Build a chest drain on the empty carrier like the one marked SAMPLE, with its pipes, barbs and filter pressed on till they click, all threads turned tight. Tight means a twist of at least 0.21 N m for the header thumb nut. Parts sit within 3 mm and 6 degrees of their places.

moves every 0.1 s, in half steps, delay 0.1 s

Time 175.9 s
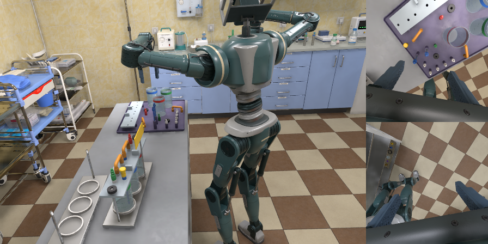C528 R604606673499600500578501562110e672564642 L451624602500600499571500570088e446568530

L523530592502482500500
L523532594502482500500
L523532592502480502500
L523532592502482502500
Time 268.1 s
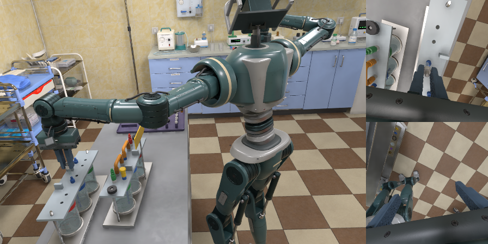C528 R603606623499600500578501563110e671566594 L401634418501600500400501500014e476583418

L491526410
L494536440
L496532470
L498514490
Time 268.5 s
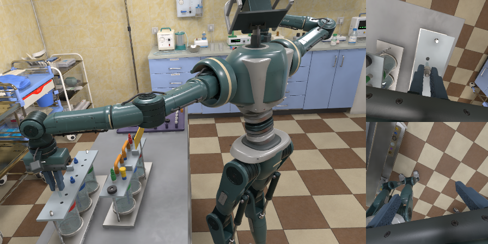C528 R603606623499600500578501563110e671566594 L400640404501600499400501500014e473584419

hold
hold
L500502500
L500508500
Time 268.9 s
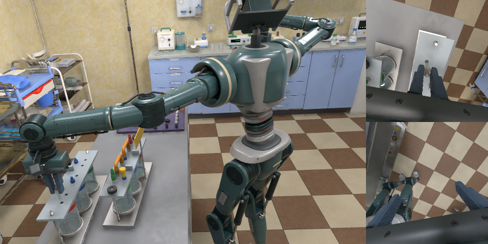C528 R603606623499600500578501563110e671566594 L400640403501600499400501500014e473584419

L500512502
L502512502
L502510502
L500510500
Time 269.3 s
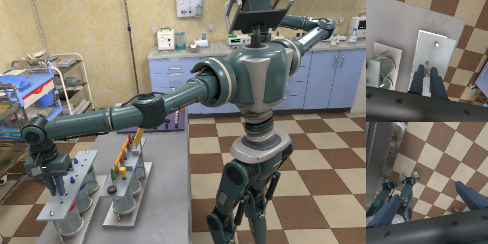C528 R603606623499600500578501563110e671566594 L400643403501600499400501500014e473585419

L500512500
L500512500
L500510500
L500510500
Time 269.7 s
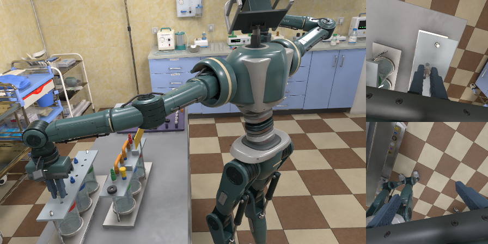C528 R603606623499600500578501563110e671566594 L400645403501600499400501500014e473585419

L498512502
L498512502
L500510500
L500510498
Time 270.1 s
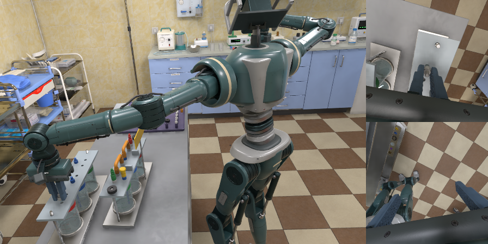C528 R603606623499600500578501563110e671566594 L400648404501600499400501500014e473585420

L500512500
L500512500
L500510500
L500508500
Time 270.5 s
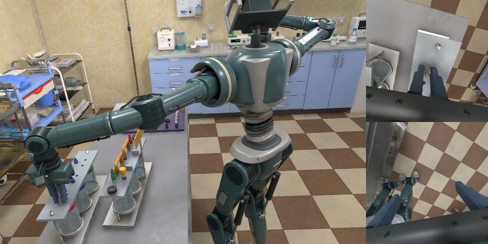C528 R603606623499600500578501563110e671566594 L400650403501600499400501500014e472586420

hold
hold
hold
L500502500
hold
hold
hold
L500500500
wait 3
L500500500500500500514
